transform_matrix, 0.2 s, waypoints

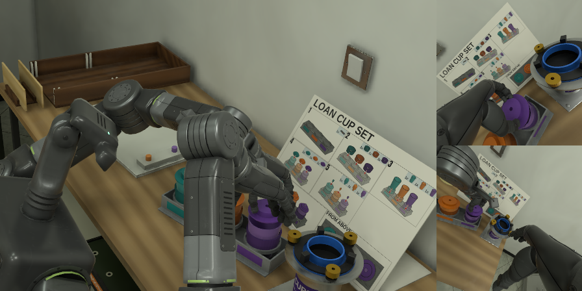R 396 -313 1123, 0 0 -100, 100 0 0, 96, tips 15 -12 123, 21 106 124, 4 106 125, -13 107 122, -28 104 102. L 574 -133 980, 0 0 -100, -100 10 0, 45, tips 15 -17 124, 24 -77 125, 6 -77 125, -10 -42 56, -22 -42 51. Base. Camera -106 -975 1759, 46 72 -51, 86 -50 8
right matrix: 0.000 1.000 -0.002 0.396 1.000 0.000 0.002 -0.313 0.002 -0.002 -1.000 1.123; gripper: 0.096; thumb: 0.015 -0.012 0.123; index: 0.021 0.106 0.124; middle: 0.004 0.106 0.125; ring: -0.013 0.107 0.122; little: -0.028 0.104 0.102
left matrix: -0.096 -0.995 0.000 0.574 -0.995 0.096 0.001 -0.133 -0.001 0.000 -1.000 0.980; gripper: 0.045; thumb: 0.015 -0.017 0.124; index: 0.024 -0.077 0.125; middle: 0.006 -0.077 0.125; ring: -0.010 -0.042 0.056; little: -0.022 -0.042 0.051
base: 0.000 0.000 0.000

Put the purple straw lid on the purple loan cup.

right matrix: 0.000 1.000 -0.003 0.395 1.000 0.000 0.002 -0.313 0.002 -0.003 -1.000 1.123
left matrix: -0.096 -0.995 0.000 0.574 -0.995 0.096 0.001 -0.132 -0.001 0.000 -1.000 0.966; gripper: 0.030; thumb: 0.016 -0.037 0.121; index: 0.023 -0.066 0.124; middle: 0.006 -0.068 0.123; ring: -0.011 -0.042 0.056; little: -0.021 -0.041 0.051
